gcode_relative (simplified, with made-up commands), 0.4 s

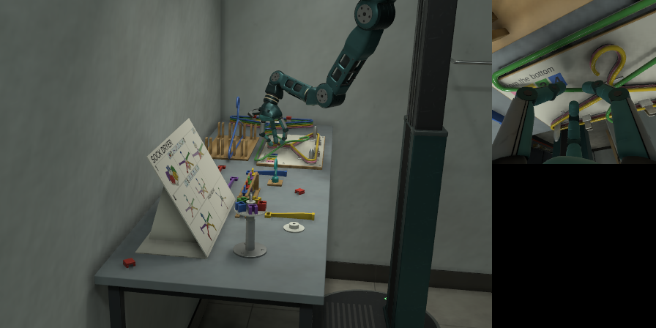R 408 -243 900, -22 3 -97, -79 -59 17, 32, tips 0 -24 153, 21 12 153, -21 12 153. Base. Camera 278 2037 1528, 10 -95 -30, -99 -11 1

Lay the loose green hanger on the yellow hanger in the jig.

G91 G1 X-4.8 Y-0.2 Z-20.2 A0.0 B0.0 C0.0 S31.8
